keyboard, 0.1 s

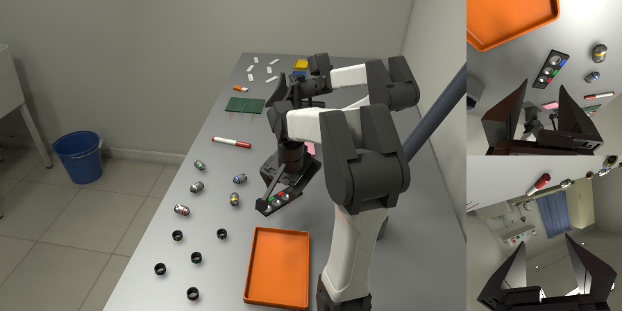R 101 573 1030, -98 13 -16, 14 -10 -98, 75. L 94 618 686, 9 92 39, -76 -19 63, 60. Camera 687, -2 59 81, 100 3 0

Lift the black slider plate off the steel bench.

L> d10 f8 w17 k2 e3 l1
